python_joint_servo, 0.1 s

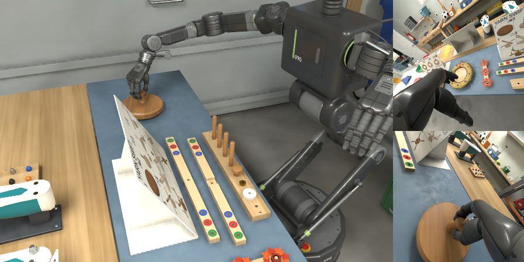R joints 55 64 -54 74 92 -52 -29, 545 -447 75, 0 0 -100, 89 46 0, 21, tips 14 28 124, 24 64 125, 7 65 125, -10 40 63, -21 39 57. L joints 102 92 -59 115 83 -97 37, 362 463 385, 0 0 -100, -96 -29 0, 96, tips 15 12 123, 21 -106 124, 4 -106 125, -13 -107 122, -28 -104 102. Torso joints 261. Base. Camera 990 865 852, -39 -72 -58, -88 48 0
right.servo_j([0.955, 1.125, -0.941, 1.283, 1.603, -0.909, -0.508])
right.gripper.move(0.021)
right.move_thumb(0.014, 0.028, 0.124)
right.move_index(0.024, 0.064, 0.125)
right.move_middle(0.007, 0.065, 0.125)
right.move_ring(-0.010, 0.040, 0.063)
right.move_little(-0.021, 0.039, 0.057)
left.servo_j([1.789, 1.601, -1.036, 2.012, 1.446, -1.687, 0.645])
left.gripper.move(0.096)
left.move_thumb(0.015, 0.012, 0.123)
left.move_index(0.021, -0.106, 0.124)
left.move_middle(0.004, -0.106, 0.125)
left.move_ring(-0.013, -0.107, 0.122)
left.move_little(-0.028, -0.104, 0.102)
torso.move(0.261)
base.move(0.000, 0.000, 0.000)

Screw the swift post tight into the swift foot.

right.servo_j([0.948, 1.171, -0.995, 1.441, 1.278, -0.827, 0.088])
right.gripper.move(0.006)
right.move_thumb(0.016, 0.040, 0.122)
right.move_index(0.023, 0.057, 0.124)
right.move_middle(0.006, 0.058, 0.122)
right.move_ring(-0.010, 0.040, 0.060)
right.move_little(-0.020, 0.040, 0.054)
